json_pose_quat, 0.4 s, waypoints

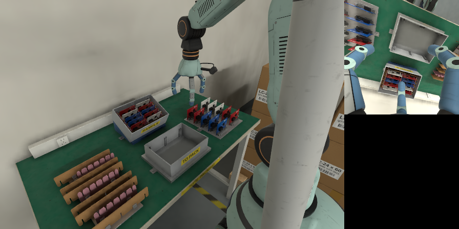R 365 -94 278, 0 -1 -100, 20 98 -1, 114, tips 0 -66 146, 55 32 146, -55 32 146. Base. Camera -73 442 627, 59 -59 -54, -71 -70 -1
{"arm": {"position": [0.365, -0.094, 0.278], "rotation": [0.000, 0.101, 0.995, -0.003], "gripper": 0.114, "thumb": [0.000, -0.066, 0.146], "index": [0.055, 0.032, 0.146], "middle": [-0.055, 0.032, 0.146]}, "base": [0.000, 0.000, 0.000]}

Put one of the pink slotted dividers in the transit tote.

{"arm": {"position": [0.361, -0.037, 0.256], "rotation": [0.001, 0.193, 0.981, -0.001], "gripper": 0.083, "thumb": [0.000, -0.055, 0.146], "index": [0.039, 0.023, 0.147], "middle": [-0.039, 0.022, 0.147]}, "base": [0.001, 0.000, 0.000]}
